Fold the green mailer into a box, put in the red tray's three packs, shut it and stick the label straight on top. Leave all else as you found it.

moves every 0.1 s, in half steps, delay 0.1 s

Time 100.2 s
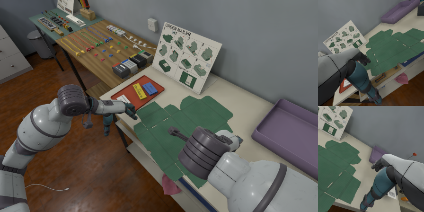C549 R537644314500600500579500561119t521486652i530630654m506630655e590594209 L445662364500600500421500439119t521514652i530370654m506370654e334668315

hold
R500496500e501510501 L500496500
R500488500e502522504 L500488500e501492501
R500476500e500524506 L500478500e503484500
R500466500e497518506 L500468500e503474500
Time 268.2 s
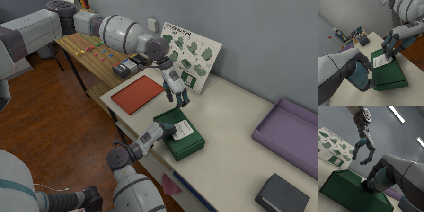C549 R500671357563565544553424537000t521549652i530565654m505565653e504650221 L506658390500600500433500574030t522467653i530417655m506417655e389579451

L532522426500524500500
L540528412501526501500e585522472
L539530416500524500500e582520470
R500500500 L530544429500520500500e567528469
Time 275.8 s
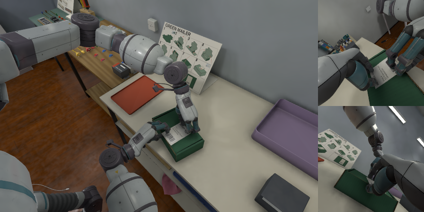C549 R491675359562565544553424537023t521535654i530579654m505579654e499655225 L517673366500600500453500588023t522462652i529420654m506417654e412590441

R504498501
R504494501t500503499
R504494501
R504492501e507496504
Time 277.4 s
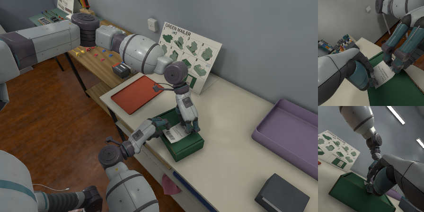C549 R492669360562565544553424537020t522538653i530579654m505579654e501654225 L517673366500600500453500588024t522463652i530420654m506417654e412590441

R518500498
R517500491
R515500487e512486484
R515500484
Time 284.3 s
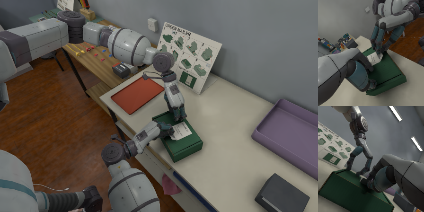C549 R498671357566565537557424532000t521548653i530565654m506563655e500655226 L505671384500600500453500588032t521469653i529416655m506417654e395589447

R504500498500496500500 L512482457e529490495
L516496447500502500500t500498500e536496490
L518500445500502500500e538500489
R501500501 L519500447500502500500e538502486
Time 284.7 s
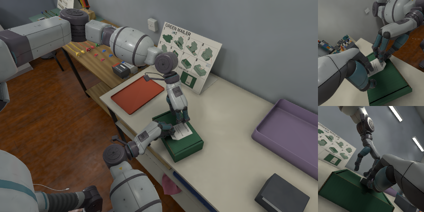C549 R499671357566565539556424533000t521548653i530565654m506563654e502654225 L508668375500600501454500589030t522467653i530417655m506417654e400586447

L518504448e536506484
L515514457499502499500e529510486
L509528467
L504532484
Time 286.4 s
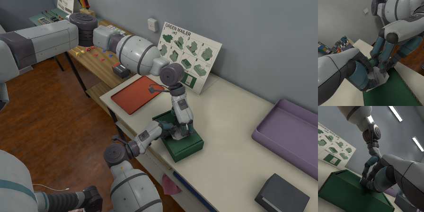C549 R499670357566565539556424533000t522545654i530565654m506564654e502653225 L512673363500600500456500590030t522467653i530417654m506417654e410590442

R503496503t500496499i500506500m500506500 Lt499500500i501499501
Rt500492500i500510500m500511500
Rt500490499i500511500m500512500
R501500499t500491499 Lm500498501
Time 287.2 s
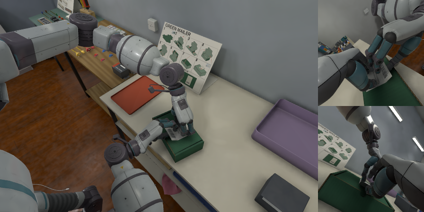C549 R500670358566565539556424533026t522531652i530578654m506578654e502653225 L512673363500600500456500590030t522467653i530417655m506417654e410590442

R496500499t498502500
R494500497t498503500
R493498496t499504500
R490496493t499504500 Li499499500
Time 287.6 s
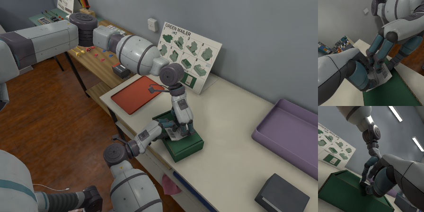C549 R499670357566565539556424533026t521532653i530578654m506578654e502653225 L512673363500600500456500590030t521467653i530417655m505417654e410590442

R487496493t499504500
R484496494t499504499 Lt499500501
R483494492t499504499 Li500499501
R481494491e499502501 Lt497501501m500497502
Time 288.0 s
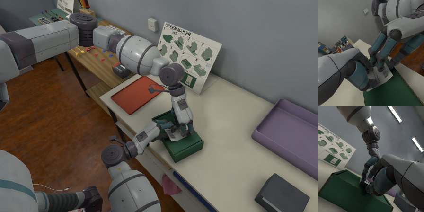C549 R497670356566564539556423533023t521534654i530578654m506578654e501654225 L512673363500600500456500590030t523467653i529416654m505417654e410590442

R486496492t500501500 Lm501497501
R496500499t501500500
Rt501501500 Lt496502500i501500500
R501502501t501501500 Lt495502500
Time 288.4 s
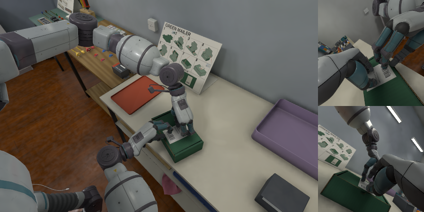C549 R494669355566565539556424533021t521537653i530578654m506578654e500654224 L512673363500600500455500590030t523466654i529416655m506416655e410590442

hold
R500500494t500498500i500502500m500503500 L499512501t495502500
R490488461500492500500t500494500i500506500m500506500 L500496503t494502499m500498501
R486476424500482500500t500491500i500509500m500509500 L502482504t495503499
R509476410499476501500t500489500i500511500m500510500e516426362 L514482505t500501499m499500500
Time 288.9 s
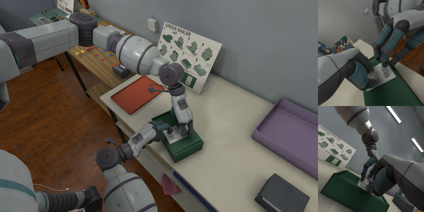C549 R493668352565565540555424534024t521536653i530580654m506581654e501653220 L512673363500600500455500590031t519467654i530417655m506415655e409590442

R540484412499474501500t500489500i500511500m500511500e503408343 L523494508t503499500m500502499
R557490414499472501500t500488500i500511500m500511500e495392337 L517514508m500502499
R562492418500472503500t500488500i500511500m500511500e491378348 L509528505
R565492418500472503500t500490500i500509500m500509500e487366363 L501524501
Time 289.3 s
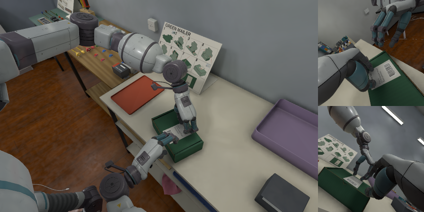C549 R499664333556566551548425545051t521523653i530594654m506594655e502634189 L515671365500600500456500590031t520468653i530417655m506416655e411590442

R566490417499472501500m500506500e488356380
R546494439499478501500e491394424 L499500501
R520498475e495454471 L497482500t501500500i499500499e497484506
L471480487e484480512
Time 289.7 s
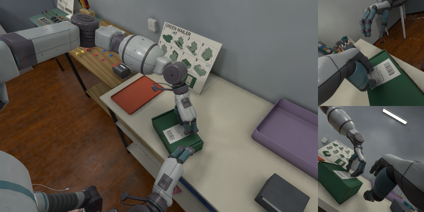C549 R511661317543567560540426554069t521513653i530603654m506603654e500607164 L515673365500600500456500590030t521467653i530417655m506416654e411591441

L434490472e464484518
L432518470
L470524486i500500501
L496526496
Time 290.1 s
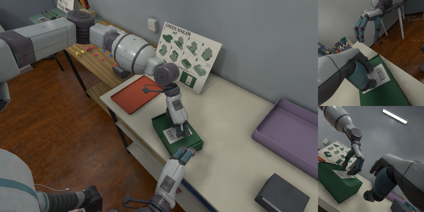C549 R511661317543567560539426554069t521513653i530603654m506603654e500606164 L505671360500600500456500590030t522467653i529417654m506416654e406588444

R504504501499500501500
L501498501t499499500
L500482503i500498500
L481478491
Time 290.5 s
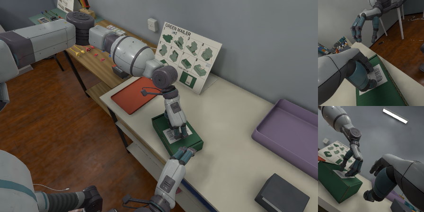C549 R511662317543568560540426555069t521513653i530603654m506603654e500606164 L504673360500600500456500590030t522468653i529418655m506417654e405589444

L454490476e476486511
L455514478
R499500499 L480528492
L496526499
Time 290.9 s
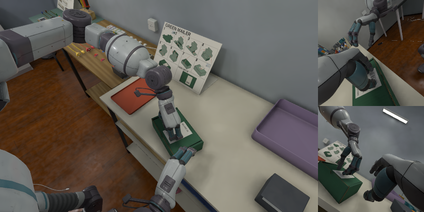C549 R511661317543568560540426555069t521513653i530603654m506603654e500606164 L498671356500600500456500590030t521467653i529416654m506417654e402587446

L503512500
hold
hold
hold
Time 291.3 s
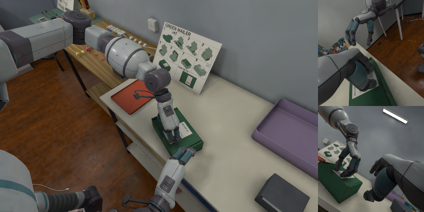C549 R511661317543568560540426555069t521513653i530603654m506603654e500606164 L497674356500600501456499590030t521468653i530417654m506417654e402589445

L501482501i500500501
L499452507t500502501i501498501m499497501e492474509
L496434534499492499500t500506500i500495500m500494500e467460518
L487438564500484500500t500509500i500491500m500491500e443460524
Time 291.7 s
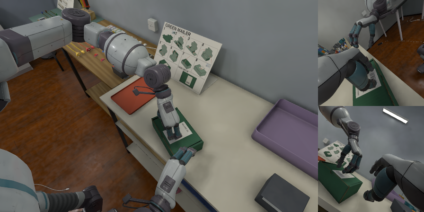C549 R512662317543568560540426555069t521513653i530603654m506603654e500606164 L497667358500600500455500589033t521468654i530416655m506415655e401586446

L481460586500482500500t500511500i500489500m500490500e430472523
L480480596500482500500t500511500i500489500m500489500e424482520
L480490601499482501500t500512500i500489500m500489500e424486517
L483488601500482500500e428486513
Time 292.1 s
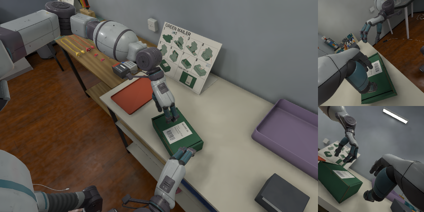C549 R511661317543568560540426555069t521513653i530603654m506603654e500606164 L493659376500600500443500582057t521481654i530403655m506403655e387580451

L481488600500482500500e431488510
L481488600500482500500e437486507
L479490600501482501500e442488504
L483488596501482501500e449488502
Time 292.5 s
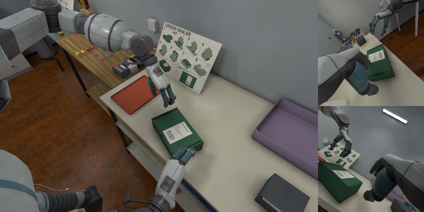C549 R511661317543568560540426555069t521513653i530603654m506603655e500606164 L489657398500600500432500574070t521487653i530397655m506397655e371577453

L490494558
hold
hold
hold
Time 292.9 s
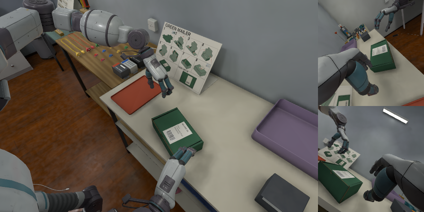C549 R511662317543568560540426555069t521513653i530603654m506603655e500606164 L487655409500600500428500569070t521487653i530397655m506397655e364576453

hold
hold
hold
L500500500
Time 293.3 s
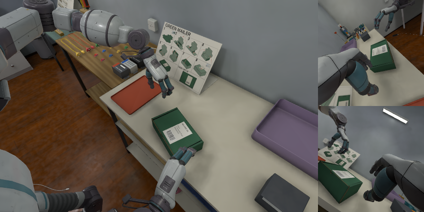C549 R511661317543568560540426555069t521513653i530603654m506603654e500606164 L487655409500600500428500569070t521487653i530397655m506397655e364575453

hold
hold
hold
hold
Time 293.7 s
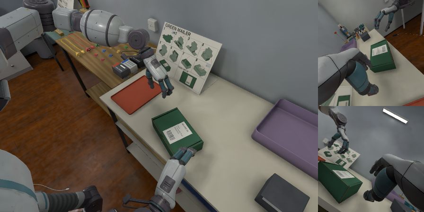C549 R511662317543568560540426555069t521513653i530603654m506603654e500606164 L487655409500600500428500569070t521487653i530397655m506397655e364575453

hold
hold
hold
hold
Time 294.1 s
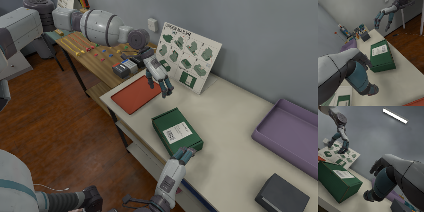C549 R511662317543568560540426555069t521513653i530603654m506603654e500606164 L487655409500600500428500569070t521487653i530397655m506397655e364575453

done
